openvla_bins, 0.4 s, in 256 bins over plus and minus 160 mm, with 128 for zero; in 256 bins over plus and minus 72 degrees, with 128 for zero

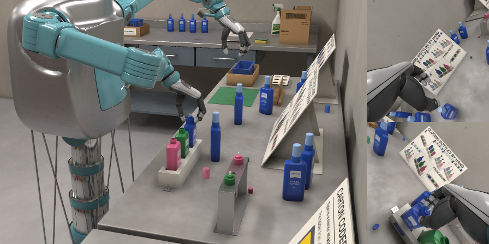R 22 -13 1508, 0 94 34, 100 2 -6, 27, tips 15 27 124, 21 69 125, 3 68 125. L 193 -268 1725, 1 94 34, -85 -17 49, 48, tips 15 -15 124, 21 -78 125, 4 -78 125. Base. Camera 649, -1 -94 -34

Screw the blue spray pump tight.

128 129 128 127 55 101 78 128 127 128 128 127 128 128 128 128 128 128 128 128 128 128 128 128 128 128 128 128 128 128 128 128 128 128 128
